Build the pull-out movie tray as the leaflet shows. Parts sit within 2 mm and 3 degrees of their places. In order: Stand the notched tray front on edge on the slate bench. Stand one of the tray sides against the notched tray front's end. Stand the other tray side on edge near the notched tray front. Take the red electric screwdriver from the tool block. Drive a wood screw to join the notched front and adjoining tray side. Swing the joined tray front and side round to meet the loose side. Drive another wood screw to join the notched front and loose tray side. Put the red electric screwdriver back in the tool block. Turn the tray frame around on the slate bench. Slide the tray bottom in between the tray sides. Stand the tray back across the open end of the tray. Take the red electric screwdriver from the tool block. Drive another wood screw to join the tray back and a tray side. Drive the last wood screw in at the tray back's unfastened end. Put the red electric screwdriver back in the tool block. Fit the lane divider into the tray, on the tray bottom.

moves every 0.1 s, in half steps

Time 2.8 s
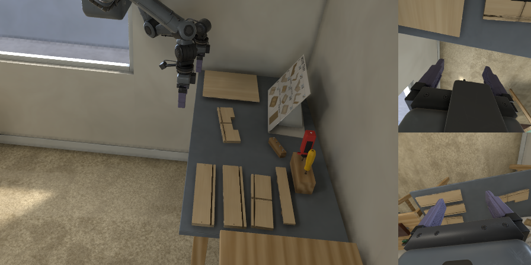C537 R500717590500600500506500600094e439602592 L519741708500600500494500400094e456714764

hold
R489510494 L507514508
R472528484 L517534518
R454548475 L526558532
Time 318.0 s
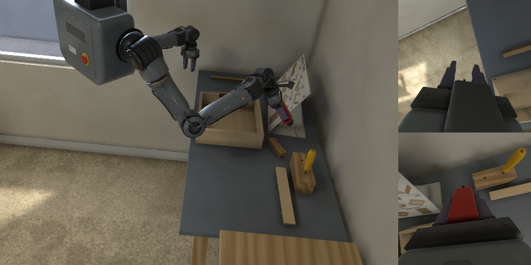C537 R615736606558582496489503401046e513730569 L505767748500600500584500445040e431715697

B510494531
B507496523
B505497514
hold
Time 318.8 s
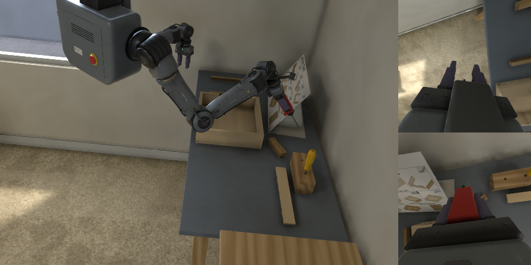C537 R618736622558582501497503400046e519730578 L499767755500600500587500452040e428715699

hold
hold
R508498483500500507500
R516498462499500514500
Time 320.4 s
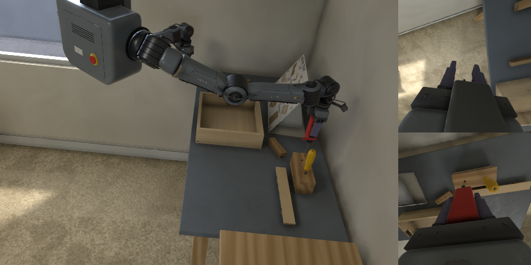C537 R638737577498600501495501400046e550692576 L499767755500600500587500452040e428715699

hold
hold
hold
hold
hold
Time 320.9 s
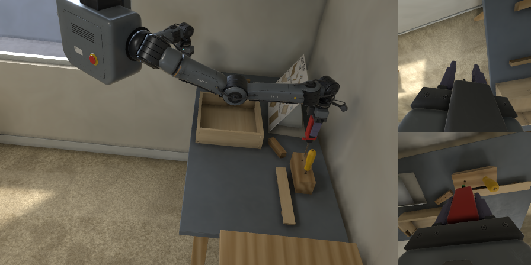C537 R638737577499600501496501400046e550692576 L499767755500600500587500452040e428715699

R500504500499500502500
R501512498499502502500e505488494
R501526498e504488491
R501540498
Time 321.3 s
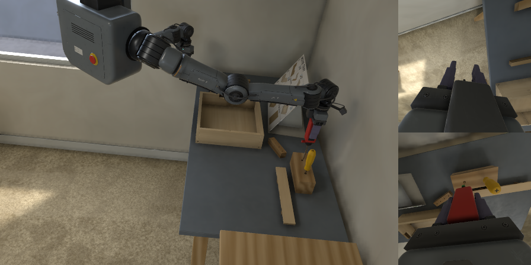C537 R638742577498600500495500400046e551690575 L499767755500600500587500452040e428715699

R500548500
R500550500
R502548501
R502542501
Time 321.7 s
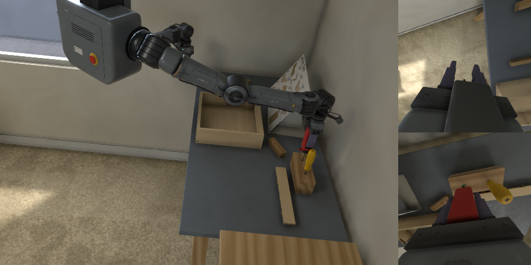C537 R638753577498600500495500400046e551691574 L499767755500600500587500452040e428715699

R500530500
R501518498
R503508500
hold
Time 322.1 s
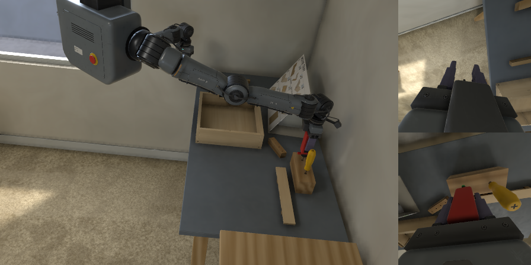C537 R638757577498600500495500400046e551690573 L499767755500600500587500452040e428715699

hold
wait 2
R500498500500500500518
hold
hold
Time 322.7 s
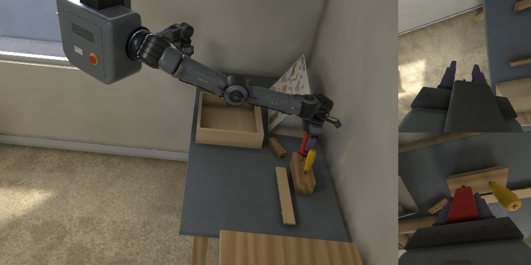C537 R637757577498600500495500400050e551691573 L499767755500600500587500452040e428715699

hold
hold
R500502500
R500498500
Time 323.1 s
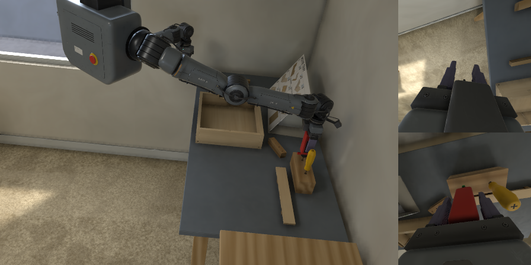C537 R638757577498600500495500400064e551690573 L499767755500600500587500452040e428715699

R500480500
R503458500
R503432500
R503412500
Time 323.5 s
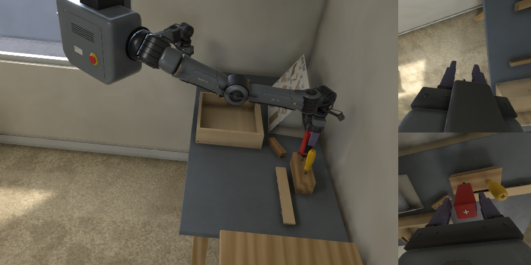C537 R638745577498600500495500400064e551690574 L499767755500600500587500452040e428715699

R502404501
R500412503
R498450509499500502500
R495490516
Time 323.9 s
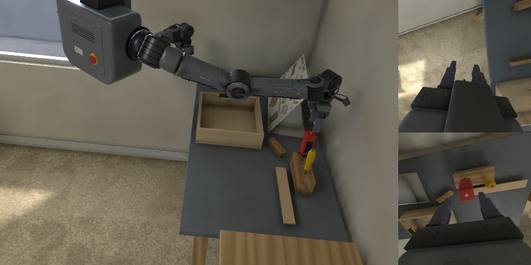C537 R638731578498600500495500400064e552686575 L499767755500600500587500452040e428715699

R495506514
R496506505
hold
R500500500
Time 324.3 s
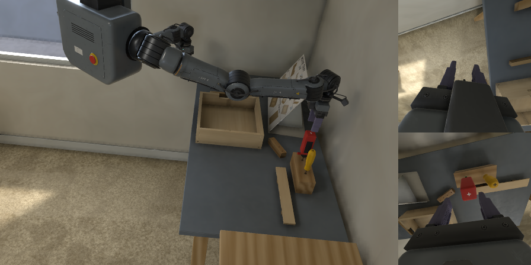C537 R638731579498600500495500400064e552687576 L499767755500600500587500452040e428715699

B500500499
B497498489
B493493473
B488489456
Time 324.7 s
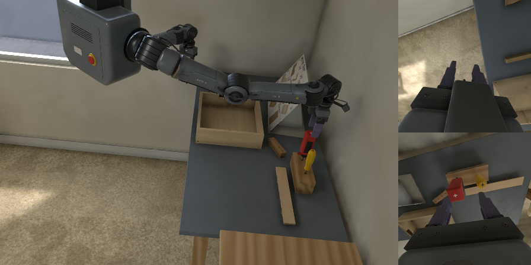C537 R636732570497600500491500400064e551687570 L504766752500600500586500448040e432715697

B485487445
B485487441
B486487445
B489490456
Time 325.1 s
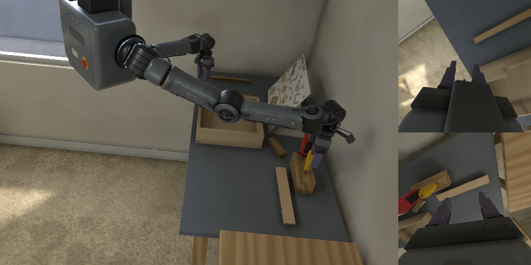C537 R626731524498600501474500403064e542687539 L527767725500600500575500434040e446715685

B493494474
hold
hold
hold
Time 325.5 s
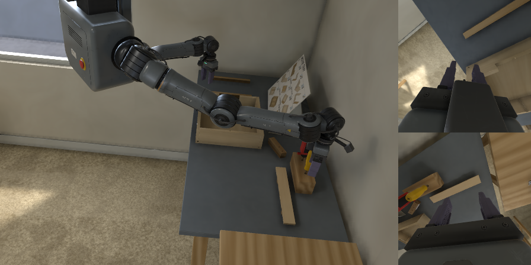C537 R622732513498600501470500405064e538687531 L532767718500600500572500431040e449715681

hold
hold
hold
hold
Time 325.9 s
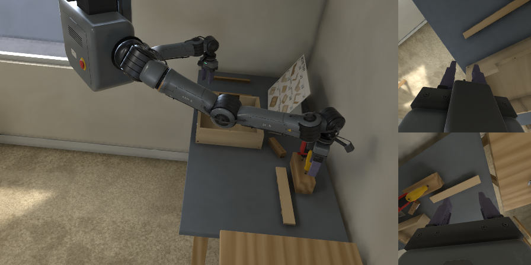C537 R622731512498600501470500405064e538687531 L532767718500600500572500431040e449715681

hold
hold
hold
R501508506500506500500
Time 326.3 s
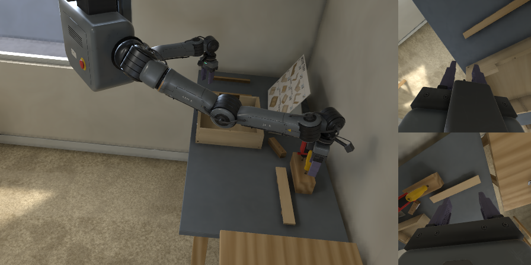C537 R622732512498600501469500405064e538687531 L532767718500600500572500431040e449715681

R502524514500518500500
R500542523500532500500
R500558530500546500500
R498574539500558500500
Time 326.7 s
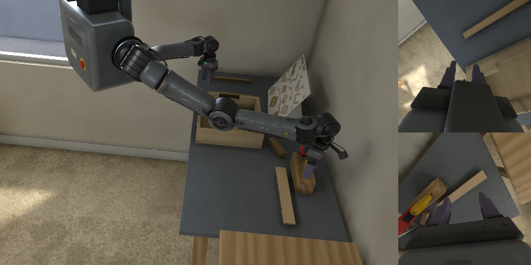C537 R622742518498600501443500418064e537693534 L532767718500600500572500431040e449715681

R494586541498566499500e481550521
R489596542498570499500e477552520
R484600538498572499500e471556521
R479598534498572499500e467556520
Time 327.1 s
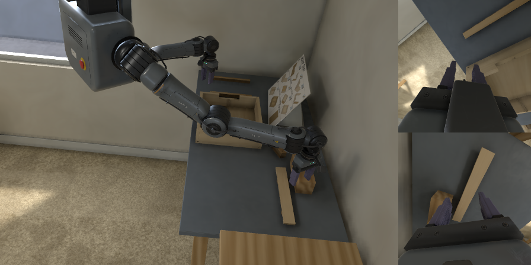C537 R619761526499600501412499452064e532704539 L532767718500600500572500431040e449715681

R474590528498568499500e467552517
R473578522498560499500e469546514
R477564517498548499500e474536511
R482546511498536499500
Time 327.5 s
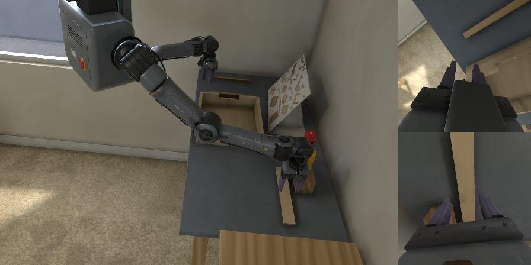C537 R613779531500600500400500500064e525714542 L532767718500600500572500431040e449715681

R490526507498522499500
R496510502
hold
R501500498
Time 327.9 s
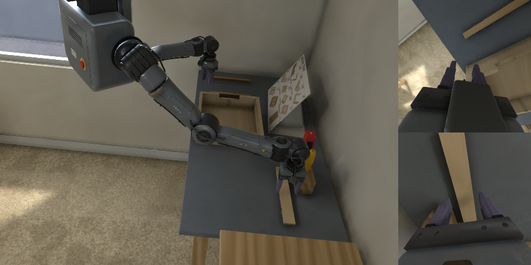C537 R612782532500600500400500506064e523716542 L532767718500600500572500431040e449715681

hold
R500502500500500500506
R499512502502500501500
R500526503502498501500
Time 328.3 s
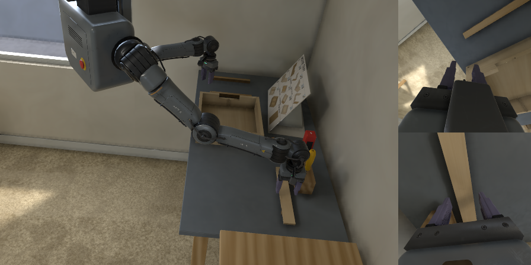C537 R612783532500600500400500506064e524716542 L532767718500600500572500431040e449715681

R502536501
R500538500
R498532499
R500522500
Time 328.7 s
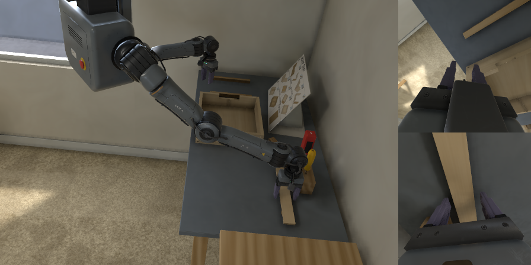C537 R612791532500600500400500505070e526713542 L532767718500600500572500431040e449715681

R500510500
hold
hold
R502500501500500500460
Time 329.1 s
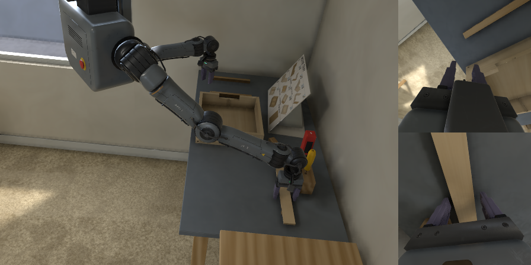C537 R612792532500600500400500505070e526713542 L532767718500600500572500431040e449715681

R502500501500500500460
R500500500500500500460
hold
R500500500500500500460
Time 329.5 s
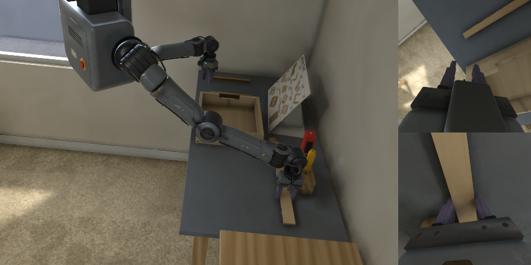C537 R612792532500600500400500505047e526713542 L532767718500600500572500431040e449715681

R500500500500500500460
R500500500500500500490
R500500500500500500490
R500500500500500500490
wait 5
R500482500 L502488497501488498503
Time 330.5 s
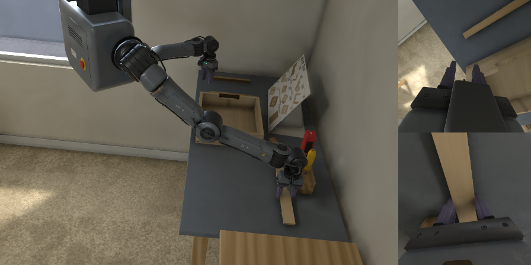C537 R612792532500600500400500505044e526713542 L532767718500600500572500431040e449715681

R500464503 L506474492502472497500
R504450515 L512460484503454492500
R505444534 L516446479504440491500
R506452568 L519438479503434490500
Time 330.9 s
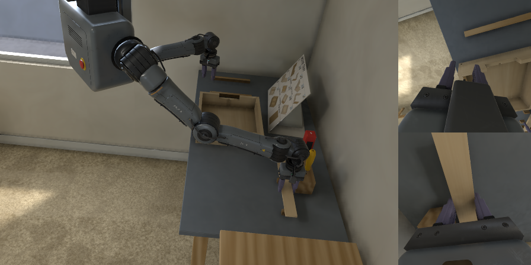C537 R613784534500600500400500505044e524716544 L534760715504600502588498452043e449716679

R506466598501498498500 L520438480501434488500
R505474612504498495500 L522438481501436488500
R501476614505498494500 L523438480500438490500
R500478613507496490500 L524438478498438489500
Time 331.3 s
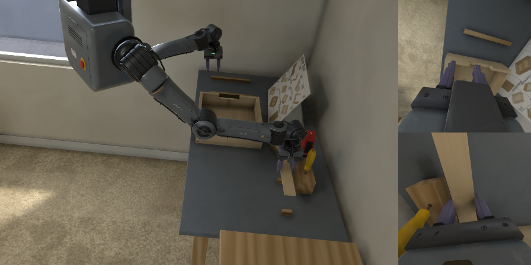C537 R613776559503600502400503504044e522719554 L539744710510599507599489507043e451714679

R498478614508494489500 L524438478498440486500
R494478614510494487500 L526440479498444486500
R490476613509492484500 L525448481497450488500
R487476610512492481500 L518462486496464492500
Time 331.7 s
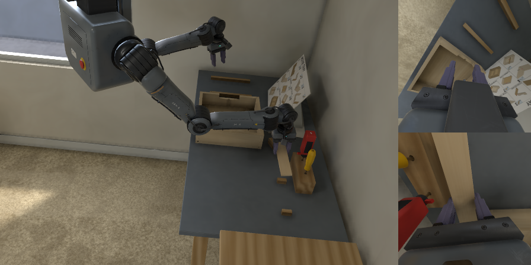C537 R612770584513599509401513500044e516723565 L544731706517598512586480548043e455709680

R482476609513492480500 L512476491498480496500
R481476608514490478500 L505490496500490497500
R479476607514490475500
R475474606515490471500
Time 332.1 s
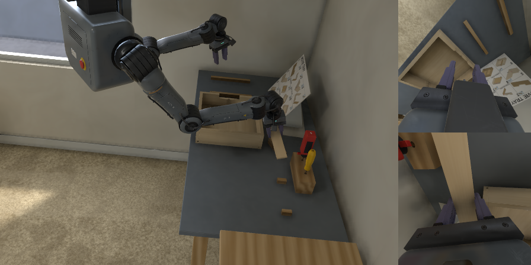C537 R608765608529594520405530495044e507728573 L546728704518598512580478557043e457707680

R470474605516488469500
R467474606515488466500e440528512
R464472603515488464500e442528501
R460472603517488461500e448528483
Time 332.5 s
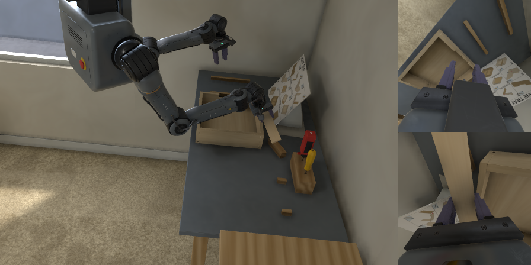C537 R601759632549581534416554492044e494735575 L546728704518598512580478556043e457707680

R459470600517486458500e457524470
R455468599517486455500e464520465
R449466600518488451500e469516469
R443466598517490448500e470514480
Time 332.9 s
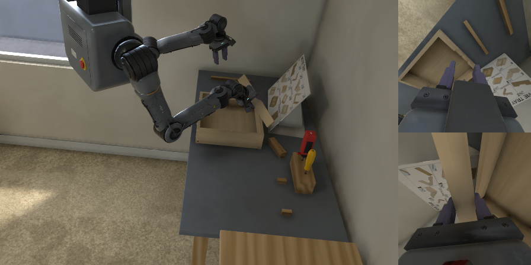C537 R590752654568555548440580494044e486739568 L546728704518598512580478556043e456707680

R439466594517492445500e471510495
R437462593518494441500e472506511
R434462590517494438500e472502527
R430462585517496438500e476496542
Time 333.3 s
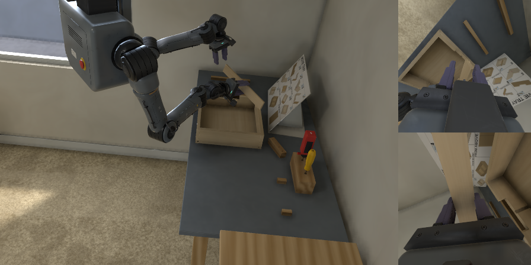C537 R576744674581514557481598503044e480740570 L546728704518598512580478556043e456707680

R432462576516500442500e481492551
R446470557512502454500
R465480536507502470500
R484488515504500485500
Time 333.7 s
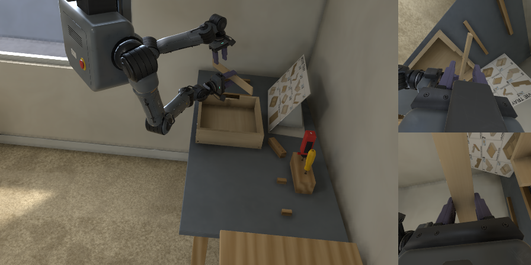C537 R565738687581483556513598511044e477739580 L546728705518598512580478556043e456707680

hold
hold
hold
R502500501
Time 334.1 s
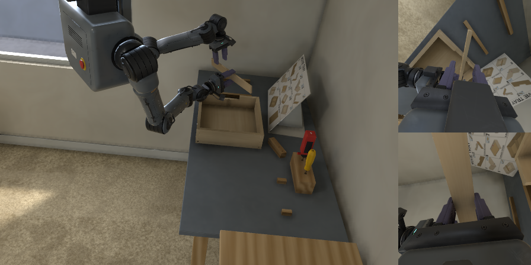C537 R564737688580479556517598512044e477739580 L546728704518598512580478556043e456707680

hold
hold
hold
L504524501
L507548500502502501500
